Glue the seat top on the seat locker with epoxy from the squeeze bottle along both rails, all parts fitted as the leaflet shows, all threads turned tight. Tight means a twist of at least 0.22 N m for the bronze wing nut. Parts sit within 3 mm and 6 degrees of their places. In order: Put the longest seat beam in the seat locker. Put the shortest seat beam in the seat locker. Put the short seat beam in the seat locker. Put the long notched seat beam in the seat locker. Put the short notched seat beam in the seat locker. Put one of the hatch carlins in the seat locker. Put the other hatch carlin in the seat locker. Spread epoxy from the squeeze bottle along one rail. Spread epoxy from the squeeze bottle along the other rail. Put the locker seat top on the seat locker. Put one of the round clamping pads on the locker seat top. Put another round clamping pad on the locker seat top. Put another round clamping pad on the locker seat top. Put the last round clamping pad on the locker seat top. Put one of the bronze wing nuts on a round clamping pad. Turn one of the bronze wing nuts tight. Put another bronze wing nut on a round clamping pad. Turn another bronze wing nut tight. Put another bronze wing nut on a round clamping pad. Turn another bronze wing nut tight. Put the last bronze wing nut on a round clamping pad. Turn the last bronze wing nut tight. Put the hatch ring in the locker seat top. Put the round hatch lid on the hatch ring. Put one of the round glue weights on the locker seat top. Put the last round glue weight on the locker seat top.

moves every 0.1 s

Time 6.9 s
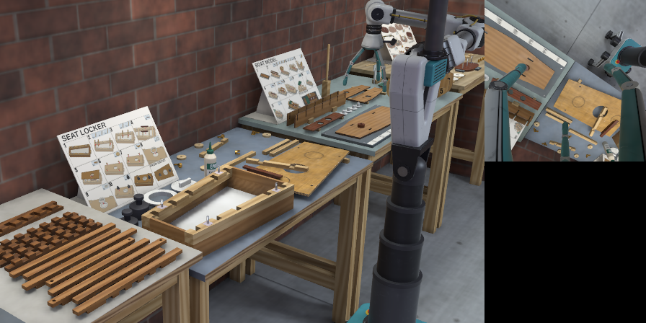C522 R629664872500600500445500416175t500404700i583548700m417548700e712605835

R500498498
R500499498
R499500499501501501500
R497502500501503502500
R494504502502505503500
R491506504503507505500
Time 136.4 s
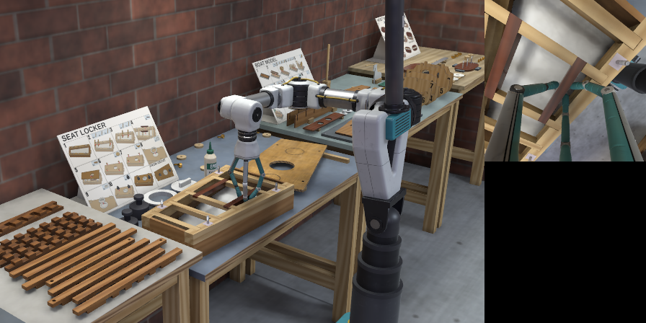C522 R505721721500600501582501443024t500478700i514510699m486509699e551654796

Rt500498500i503501500m497501500
Rt500497500i504502500m496501500
Rt500496500i506503500m493503500
Rt500498499
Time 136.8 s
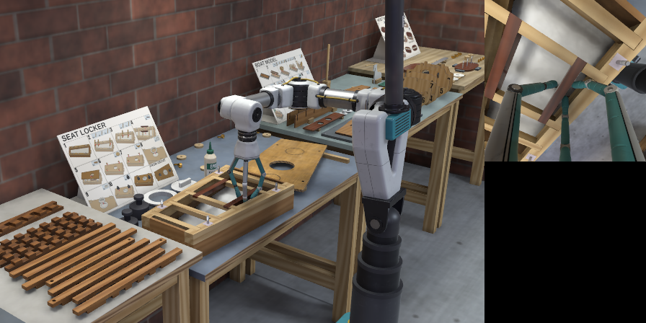C522 R505721721500600501582501443036t500474700i520512699m480511699e551654796

hold
Rt500501500
Ri501500500
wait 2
R501498498
R501492498
R501483499t500499500m499501500
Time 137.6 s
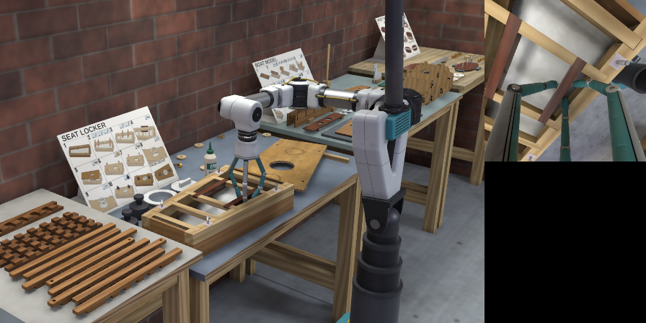C522 R505720721500600501582501443038t500474700i522513699m478513699e551654796

R499469506498498502500t500496500i503502500m496502500
R498454516495495507500t500499500i501500500m499501500
R495451537490489515500t500495500i505502500m495503500
R492458561485484523500t500498500i501500500m499500500
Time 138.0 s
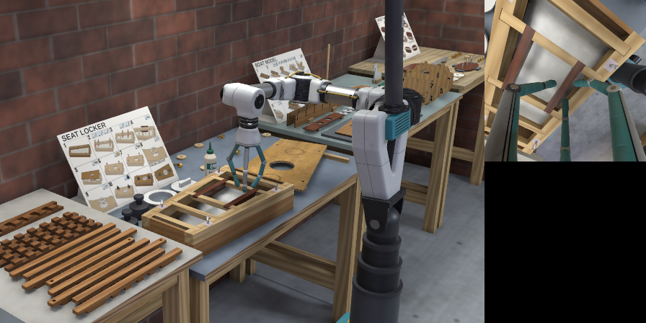C522 R504709724494600496584503446045t500471700i525514699m475514699e555649802

R489473581482481529500t500494500i505503500m495503500
R487485594482480532500t500497500i502502500m498501500
R486494598484480534500t500495500i505503500m495503500
R485499598486481536500i502501500m498501500
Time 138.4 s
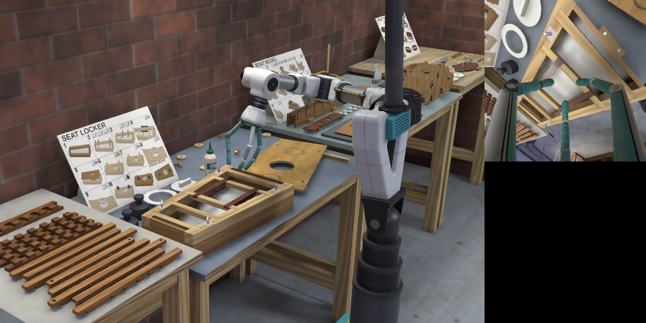C522 R498702749467590473590521462055t500465700i529517699m471517699e584659828

R484502598487482537500t500495500i505503500m495503500
R483504598489484538500t500498500i502501500m498501500
R482505599490485539500t500495500i505503500m495503500
R481506599491487540500t500498500i502501500m498501500
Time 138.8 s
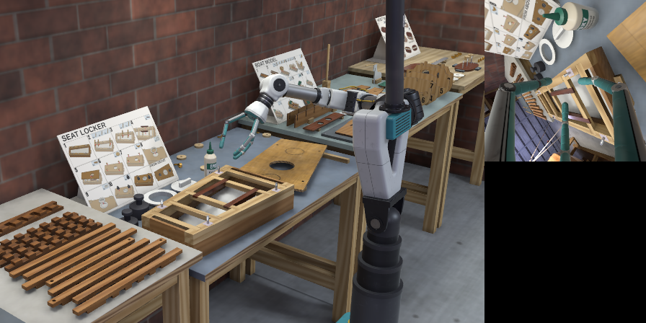C522 R491701777444568453582550474065t500461700i533519699m467519699e614676836

R481511598492490541500t500495500i505503500m495503500
R481517595492492541500t500491500i509505500m492505500
R485527578494495535500t500486500i513507500m487507500
R490538552496497525500
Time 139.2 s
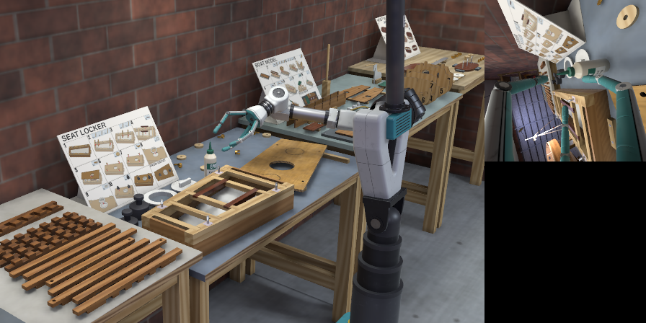C522 R484703806428537441559577476087t500450700i543525700m457525699e622694830

R494541526m495503500
R497537508i501501500
R499526501
R500515498
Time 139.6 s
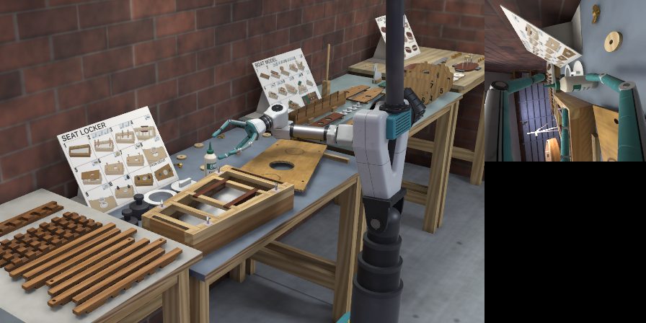C522 R483714813425527440549583475098t500445700i548527699m452527699e621703825

hold
hold
hold
hold
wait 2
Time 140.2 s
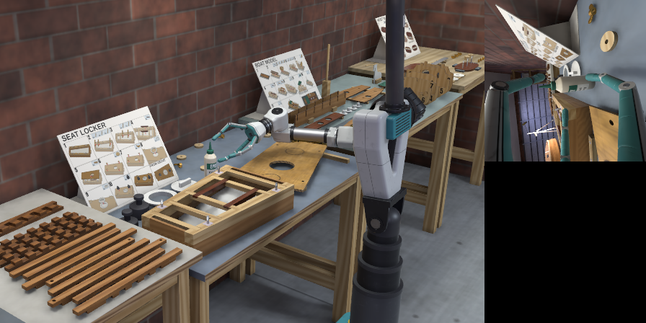C522 R483716813425527440549583475098t500445700i548527699m452527699e621704824

R500498498
hold
hold
R500498498
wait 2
R497500496t500503500i498499500m502499500
R492503492t500507500i491495500m509495500
R486507488500500501500t500502500i498499500m502499500
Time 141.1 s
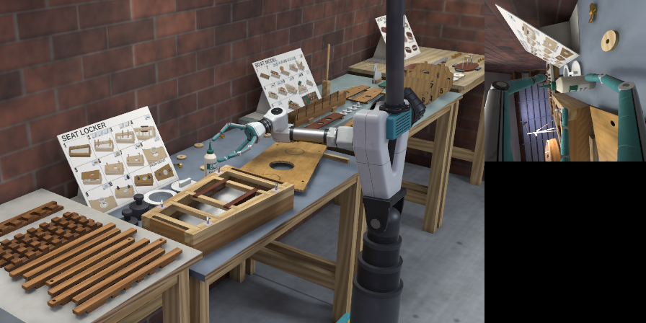C522 R482716812425527440549583475091t500448700i545526699m455526699e620704824

R482510484t500504500i497498500m503498500
R481511483t500508499i491495499m509495499
R482511484t500502500i498499500m502499500
R484510486500500500500t500499500
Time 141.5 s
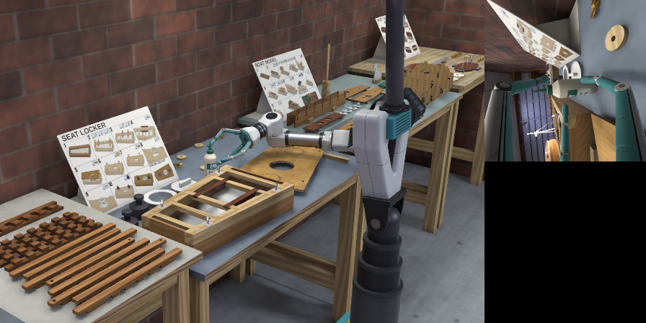C522 R476720807425526439549584475075t500455699i537522699m463522699e616706822

R486509487t500498501
R488508488
R490507490
hold
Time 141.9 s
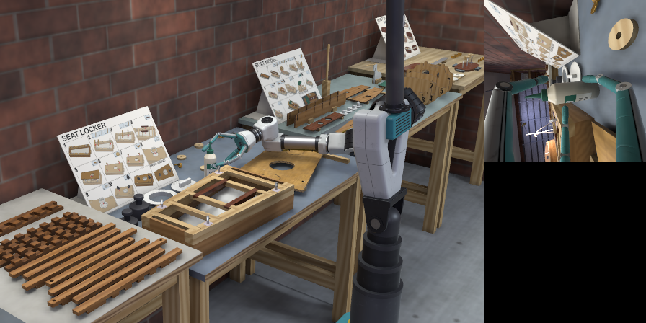C522 R472723804425526439549584475082t500453700i541524699m459524699e612708820

Rt500500499
hold
hold
Rt500503500i498499500m502499500
Rt500508500i493496500m507496500
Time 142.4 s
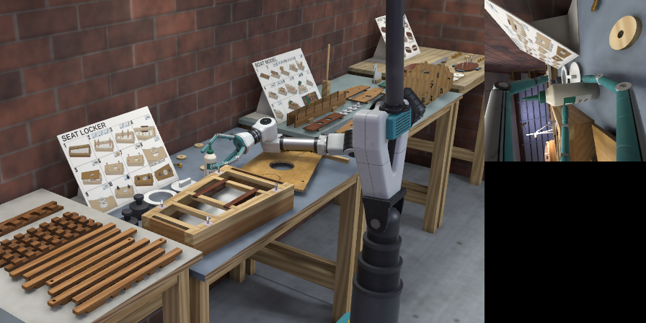C522 R471724803425526439549584475081t500453699i541524699m459524699e611708819

Rt500512500i490494500m510494500
Rt500512500i490494500m510494500
Rt500502500i497498500m503498500
Rt500504499i493496498m508496498
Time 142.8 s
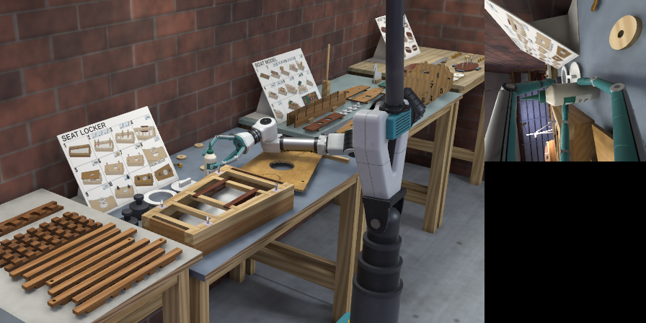C522 R471724803425526439549584475059t500465699i531517700m468519700e611708819

Rt500508498i489494497m513492497
Ri489494497
Ri492498499
Ri493500499m513492497
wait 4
Ri493501499m512491497
hold
hold
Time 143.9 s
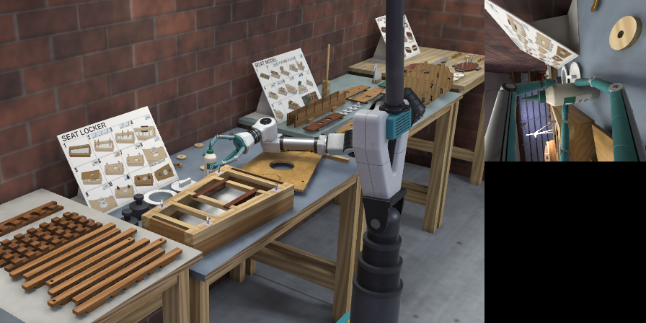C522 R471724803425526439549584475054t500467699i527514698m469518699e611708819

R500491499i492502499m512490497
R500481499
R500468499
R501457498499500500500i493499499m511490497
